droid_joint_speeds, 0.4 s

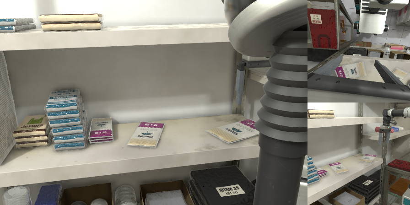R joints 30 2 10 89 0 84 -16, 419 -145 1326, 8 -2 -100, 7 100 -2, 128. Torso joints 281. Camera -356 350 1602, 94 -16 -31, -18 -98 -2

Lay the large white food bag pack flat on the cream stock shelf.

[-0.07, 0.05, 0.00, 0.57, -0.07, -1.17, 0.52, 0.10, 0.000]
